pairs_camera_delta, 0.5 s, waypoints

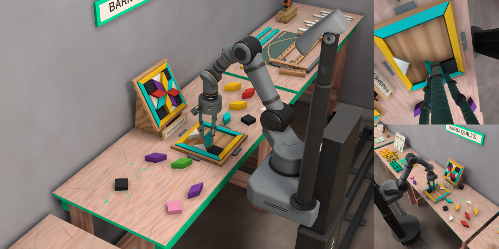R 98 48 2271, 0 83 55, 99 8 -12, 44. Base. Camera 1377, 0 -83 -55

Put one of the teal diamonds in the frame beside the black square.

position x=+1 y=+2 z=+4 rotation rx=+0.3 ry=+0.1 rz=+0.3 grip=-6 | base forward=+0 left=+0 turn_left=+0.0
